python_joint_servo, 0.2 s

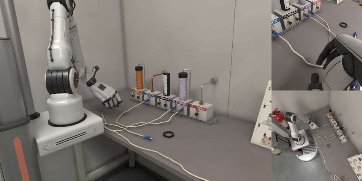R joints -50 14 142 129 -51 20, 423 189 70, 37 22 -90, 32 -94 -10, 13, tips 24 42 155, 25 91 156, 9 61 105, -14 57 94, -31 56 85. Torso joints 506. Base. Camera -276 -924 549, 60 75 -29, 77 -64 -5
arm.servo_j([-0.880, 0.246, 2.482, 2.258, -0.894, 0.351])
arm.gripper.move(0.013)
arm.move_thumb(0.024, 0.042, 0.155)
arm.move_index(0.025, 0.091, 0.156)
arm.move_middle(0.009, 0.061, 0.105)
arm.move_ring(-0.014, 0.057, 0.094)
arm.move_little(-0.031, 0.056, 0.085)
torso.move(0.506)
base.move(0.000, 0.000, 0.000)

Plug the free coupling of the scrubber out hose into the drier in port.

arm.servo_j([-1.055, 0.287, 2.500, 2.197, -0.926, 0.478])
arm.move_middle(0.009, 0.062, 0.105)
arm.move_little(-0.030, 0.056, 0.084)
